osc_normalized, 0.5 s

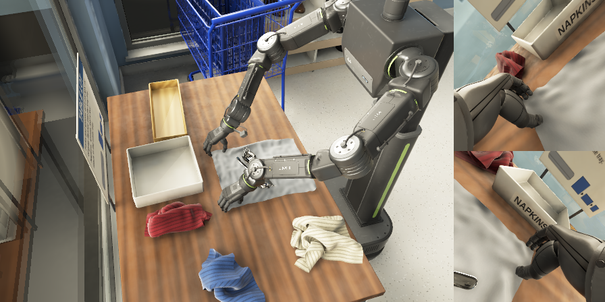R 618 -67 813, 1 1 -100, 100 5 1, 43, tips 13 11 105, 17 67 106, 3 67 105, -11 67 103, -23 69 92. L 623 186 813, 1 0 -100, -100 5 -1, 42, tips 13 -12 105, 17 -67 106, 3 -66 105, -10 -67 102, -23 -69 92. Base. Camera 789 919 1906, -14 -66 -74, -97 24 -3

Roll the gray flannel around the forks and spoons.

[0.000, 0.000, 0.000, 0.000, 0.000, 0.000, 0.18, -0.002, 0.033, -0.001, 0.000, -0.030, 0.000, 0.000, -0.031, 0.000, 0.000, -0.030, -0.006, -0.002, -0.032, 0.002, -0.003, 0.003, -0.002, 0.000, 0.000, 0.000, 0.20, -0.002, -0.036, 0.000, 0.000, 0.031, 0.000, 0.000, 0.030, 0.000, 0.000, 0.030, 0.000, 0.001, 0.036, -0.002, 0.000, 0.000, 0.000]
